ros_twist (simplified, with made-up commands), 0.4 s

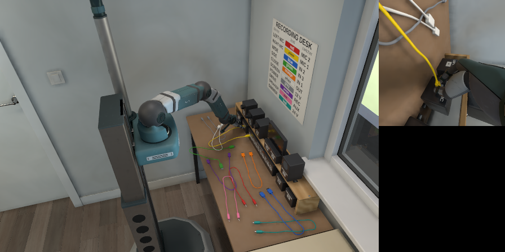R 626 429 46, 69 -11 -72, 13 99 -3, 0, tips 17 37 123, 20 59 125, 7 45 62. Base. Camera 70 -997 1219, 11 79 -60, 97 -21 -9

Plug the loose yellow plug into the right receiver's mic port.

twist: {linear: {x: 0.001, y: -0.003, z: -0.002}, angular: {x: 0.00, y: 0.00, z: 0.00}}
gripper: {position: 0.001}
thumb: {thumb_x: 0.003, thumb_y: 0.009, thumb_z: -0.006}
index: {index_x: 0.000, index_y: -0.004, index_z: -0.003}
middle: {middle_x: 0.000, middle_y: 0.000, middle_z: 0.000}
cmd_vel: {linear: {x: -0.001, y: 0.000}, angular: {z: 0.002}}
